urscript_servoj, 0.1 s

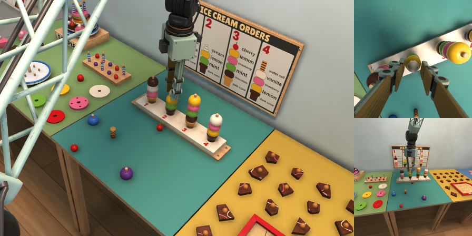R joints -20 55 92 0 33 50, 829 295 142, 0 0 -100, -50 -87 0, 40. Torso joints 224. Camera 62 -288 883, 60 43 -67, 64 -76 9
servoj([-0.3532, 0.9571, 1.6047, 0.0024, 0.5830, 0.8742])
rq_move(197)
set_torso([0.224])

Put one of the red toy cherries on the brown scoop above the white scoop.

servoj([-0.3531, 0.9339, 1.6068, 0.0024, 0.6037, 0.8743])
